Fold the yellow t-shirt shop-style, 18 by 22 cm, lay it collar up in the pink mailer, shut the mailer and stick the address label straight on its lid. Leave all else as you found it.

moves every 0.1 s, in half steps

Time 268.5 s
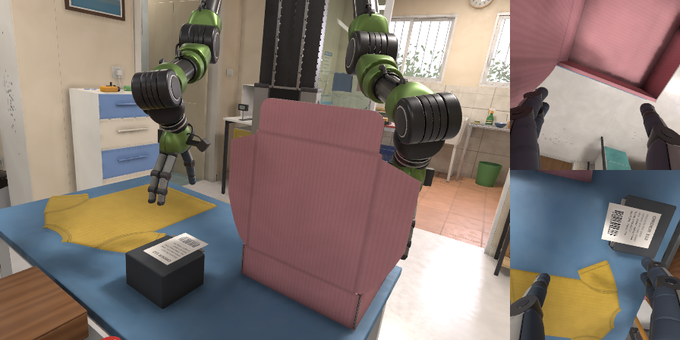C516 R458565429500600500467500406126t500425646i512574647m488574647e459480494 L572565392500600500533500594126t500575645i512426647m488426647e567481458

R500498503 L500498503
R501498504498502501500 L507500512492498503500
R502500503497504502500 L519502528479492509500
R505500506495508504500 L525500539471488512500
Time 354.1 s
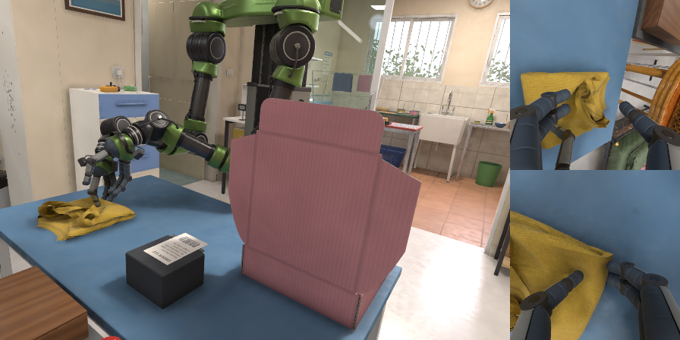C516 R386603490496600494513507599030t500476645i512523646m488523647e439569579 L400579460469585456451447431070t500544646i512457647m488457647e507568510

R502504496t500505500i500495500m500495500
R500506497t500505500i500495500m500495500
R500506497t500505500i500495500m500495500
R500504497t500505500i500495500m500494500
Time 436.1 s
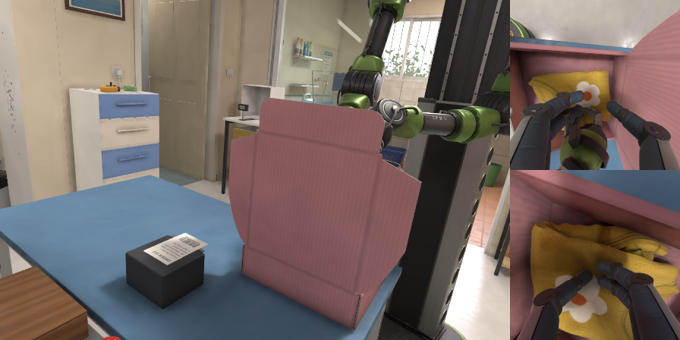C516 R532600421490599492518509598005t500488646i512510647m488510646e581501505 L553566407486597480441475423032t500525645i512477646m488476646e655509456

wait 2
R500498503
hold
R497500505
R498500507
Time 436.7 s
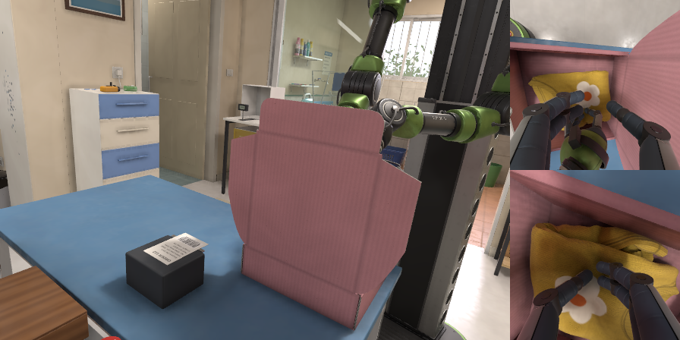C516 R531600421490599492518509598005t500488646i512510647m488510646e581501505 L553566407486597480441475423032t500525645i512477646m488476646e655509456

R495498509
R495498509
R493498508
R493500508
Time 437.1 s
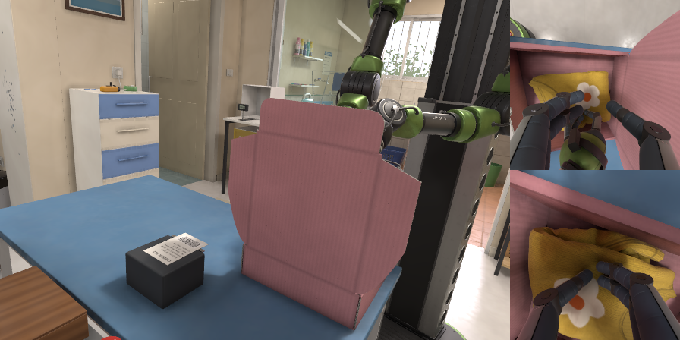C516 R530600423490599492518509598005t500488646i512510646m488510646e580502506 L553566407486597480441475423032t500525645i512477646m488476646e655509456

R495498507
R495498507i500501500
R493498508
R493500508
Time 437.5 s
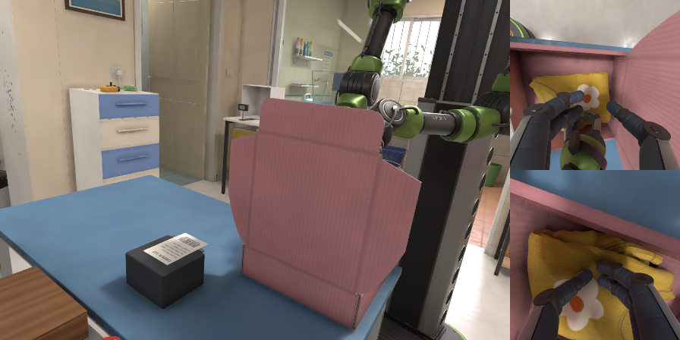C516 R529600424490599492518509598005t500488646i512510646m488510646e580502506 L553566407486597480441475423032t500525645i512477646m488476646e655509456

R493500508
R493498508i500501501
R493498508
R495500509
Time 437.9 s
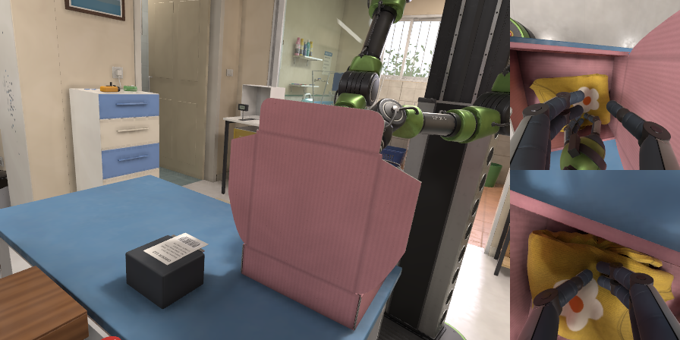C516 R527600425490599492518509598005t500488646i512510647m488510646e579502507 L553566407486597480441475423032t500525645i512477646m488476646e655509456

R496500508
R498500507
R498498504
Rm500501501
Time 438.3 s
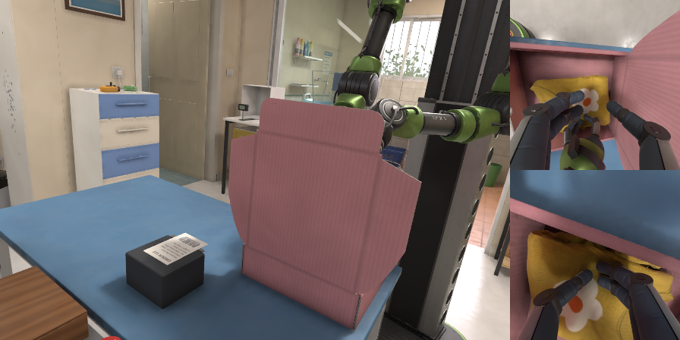C516 R527600426490599492518509598005t500488646i512510647m488510646e579502507 L553566407486597480441475423032t500525645i512477646m488476646e655509456

R500498503
Ri500502501
Rm500501500
Ri500502500
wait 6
Ri500501501
Rm500502501
hold
hold
Rm500501500
R503500500
hold
R506498498
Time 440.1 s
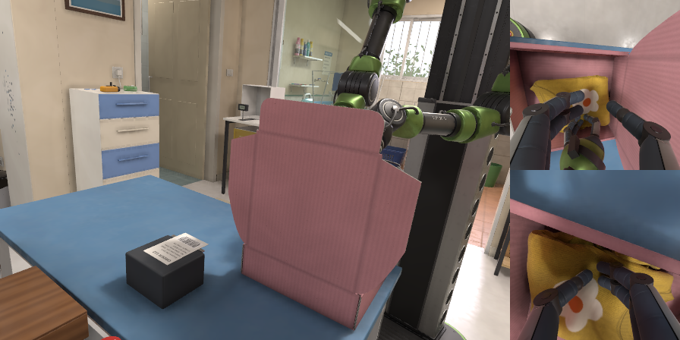C516 R527600426490599492518509598006t500488646i512511647m488511646e579501507 L553566407486597480441475423032t500525645i512477646m488476646e655509456

R507498499
R509498498
R510500497
R510500497
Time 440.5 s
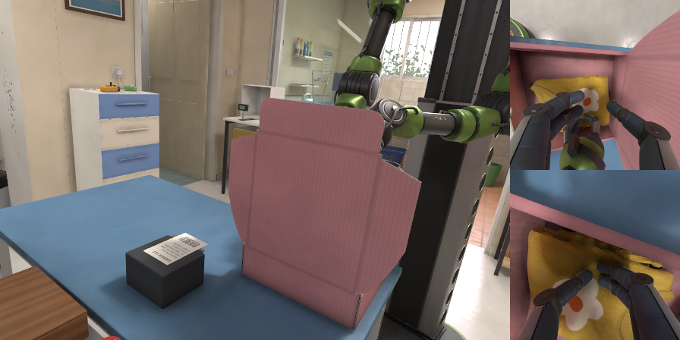C516 R527600425490599492518509598006t500488646i512511647m488511647e579502507 L553566407486597480441475423032t500525645i512477646m488476646e655509456

R510500497
R510500497
R510498497i500500499
R510498497
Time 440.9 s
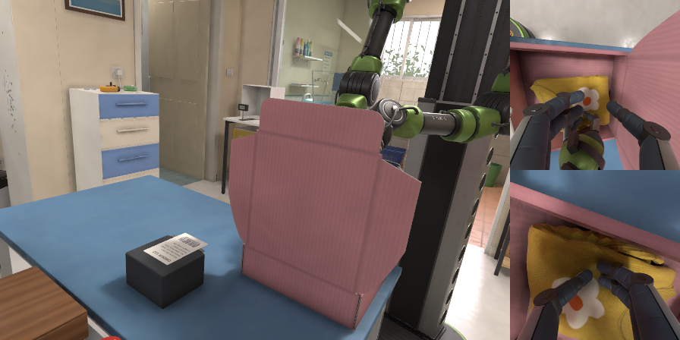C516 R529601424490599492518509598006t500488646i512511647m488511647e580502507 L553566407486597480441475423032t500525645i512477646m488476646e655509456

R510498497
R512500496
R512498496i500500501m500500501
R510498497
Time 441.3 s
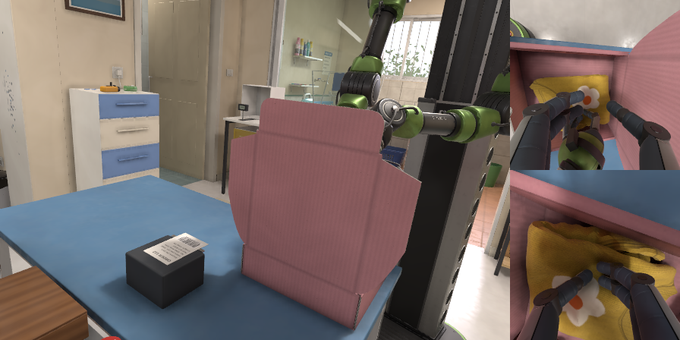C516 R530601423490599492518509598006t500488646i512511646m488511647e580502506 L553566407486597480441475423032t500525645i512477646m488476646e655509456

R509498498
R507500499
R507500499m500500499
hold
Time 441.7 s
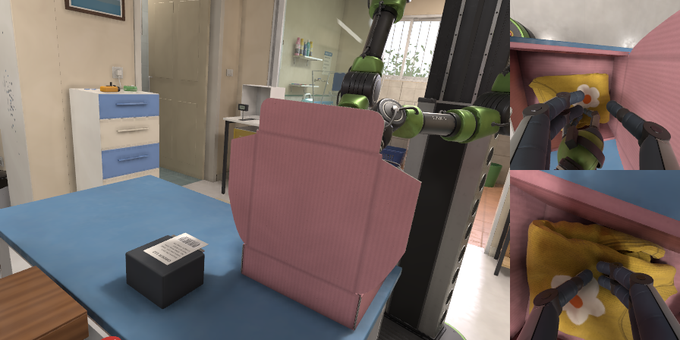C516 R532601423490599492518509598005t500488646i512511647m488511647e581502506 L553566407486597480441475423032t500525645i512477646m488476646e655509456

hold
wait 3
R501492502t500499500i500502500m500501501
R501484502t500489500i500512500m500511501
R502474503i500513499m500513500
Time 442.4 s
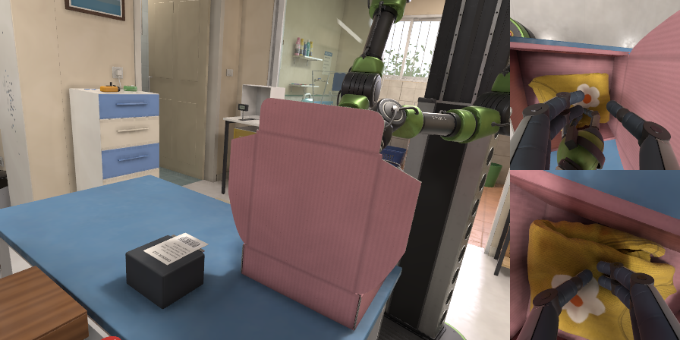C516 R532600423490599492518509598006t500488646i512511647m488511647e581502507 L553566407486597480441475423032t500525645i512477646m488476646e655509456

R505470503t500492500i500509500
R505466506i500503500m500504500
R506468508m500499500
R509474511505500496500i500499500m500498500
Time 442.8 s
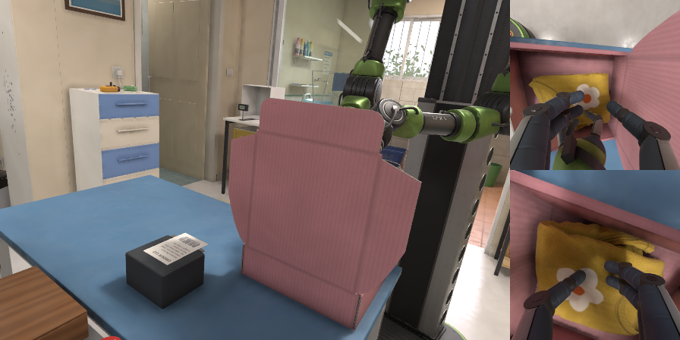C516 R532595423490599492518509598027t500478646i512522646m488522647e584505511 L553566407486597480441475423032t500525645i512477646m488476646e655509456

R512482516509500495500
R514488522514502492500
R519492528515502490500
R522492534515502490500
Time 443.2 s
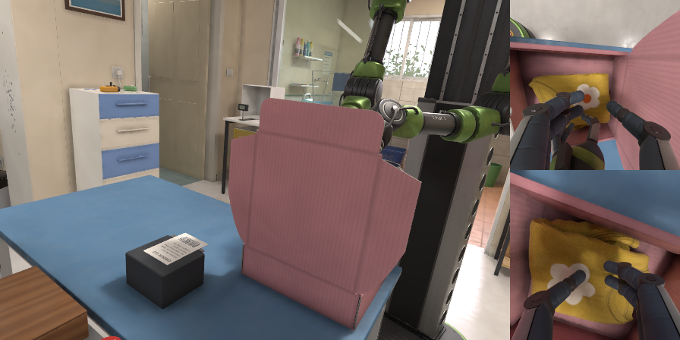C516 R535592427494600499519502598026t500478646i512521646m488521647e585505513 L553566407486597480441475423032t500525645i512477646m488476646e655509456

R525494539515502490500
R526494540515502490500
R526496540515502490500
R524496537515502490500
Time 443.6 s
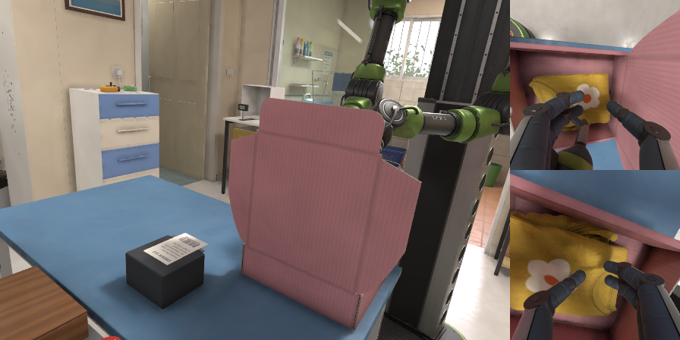C516 R539592434500600508520492598026t500478646i512521646m488521646e587507516 L553566407486597480441475423032t500525645i512477646m488476646e655509456

R523502536515502493500
R522506534515502493500
R520510532513502495500
R518512526511502494500
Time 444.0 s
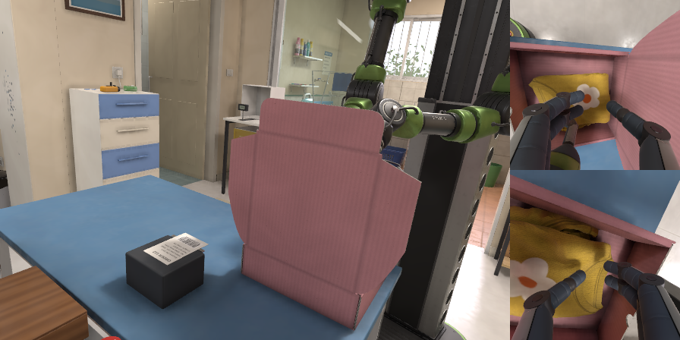C516 R543593440505598517520482596026t500478646i512521646m488521646e588507517 L553566407486597480441475423032t500525645i512477646m488476646e655509456

R516512523509502495500
R514512517508500497500
R511510514506500498500
hold
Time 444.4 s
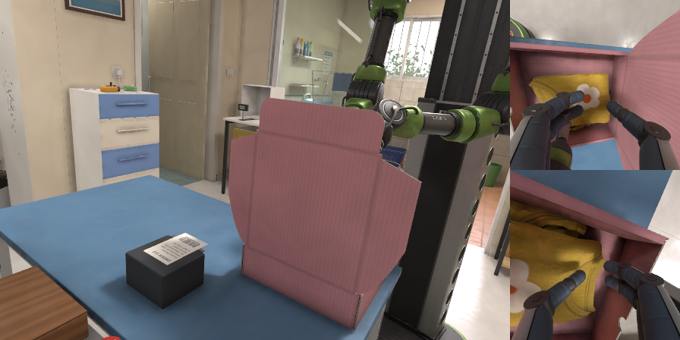C516 R545595444507597522520477595026t500478646i512521646m488521646e589508517 L553566407486597480441475423032t500525645i512477646m488476646e655509456

R504502505
hold
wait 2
R500500500
R500502500497500500500
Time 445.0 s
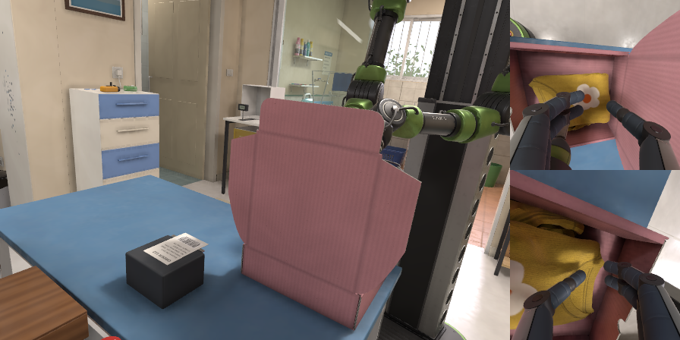C516 R545595444507597522521477595026t500478646i512521646m488521646e589508517 L553566407486597480441475423032t500525645i512477646m488476646e655509456

R498506501493500501500
R498510504491502502500
R498512504490502503500
R497512502490500503500
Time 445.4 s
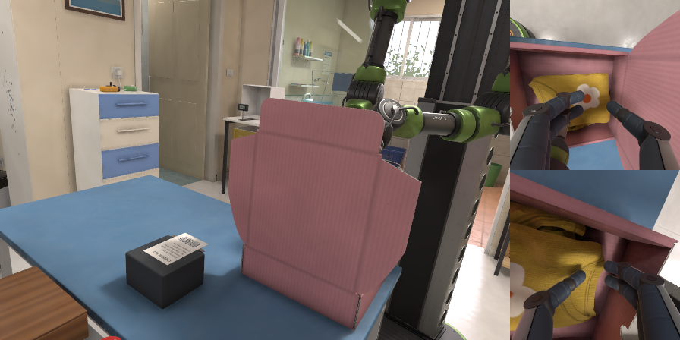C516 R545597444507598518521481596026t500478646i512521646m488521646e589508519 L553566407486597480441475423032t500525645i512477646m488476646e655509456

R497512502490500503500
R497512502490500503500
R497512502488500501500
R497512502488500501500
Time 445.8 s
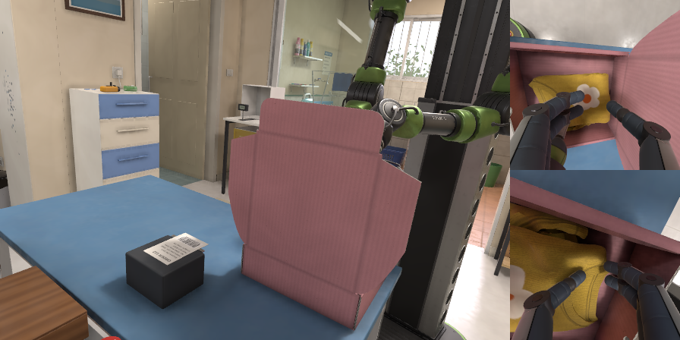C516 R544599444505599512521487597026t500478646i512521646m488521646e590509521 L553566407486597480441475423032t500525645i512477646m488476646e655509456

R497512502491500502500
R498510504491500502500
R500506503
hold
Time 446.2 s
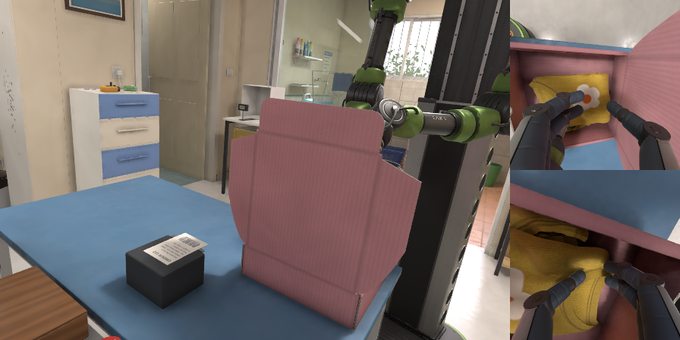C516 R543601444505600506521493597026t500478646i512521646m488521646e590509523 L553566407486597480441475423032t500525645i512477646m488476646e655509456

hold
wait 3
R501502502t500500499
hold
hold
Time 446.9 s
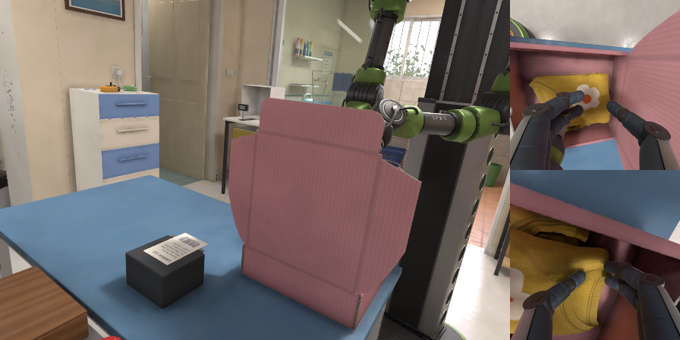C516 R543602444504600506521493597025t500478645i512521646m488521646e590509523 L553566407486597480441475423032t500525645i512477646m488476646e655509456

hold
R501502502
Rt500500501
hold
R501502502
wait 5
Rt500504500i500496500m500495500
R501504502
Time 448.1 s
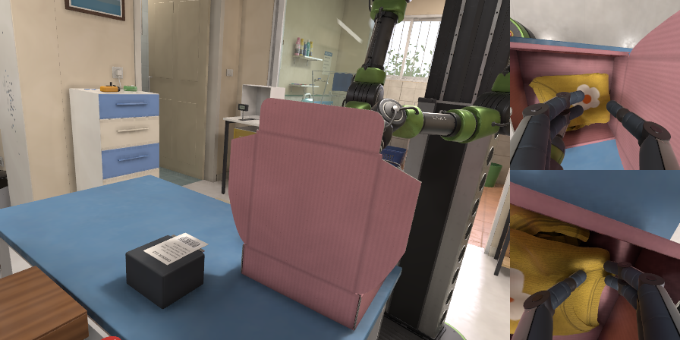C516 R543602444504600506521494597023t500479645i512520646m488520647e590509522 L553566407486597480441475423032t500525645i512477646m488476646e655509456

Rt500504500i500495500m500495500
R503502500t500504500i500495500m500495500
Rt500504500i500495500m500495500
Ri500495500m500495500
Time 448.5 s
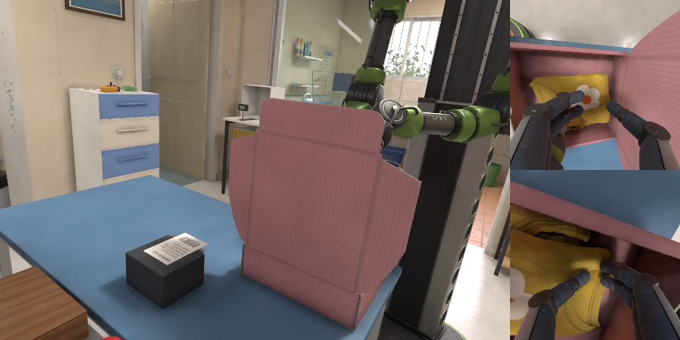C516 R543602444504600506521493597012t500485645i512514646m488514647e590509522 L553566407486597480441475423032t500525645i512477646m488476646e655509456

R501502502t500504500i500495500m500495500
Ri500495500m500495500
R501502502t500504501i500495500m500495500
Rt500504501i500495500m500495500
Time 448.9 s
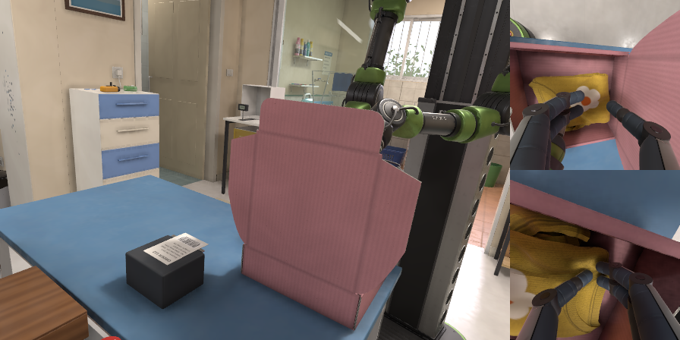C516 R543602444504600506521493597004t500488645i512510647m488509647e590509522 L553566407486597480441475423032t500525645i512477646m488476646e655509456

R501502502i500495500m500495500
Rt500505500i500495500m500495500
Rt500506500i500494500m500495500
R502504503t500506500i500494500
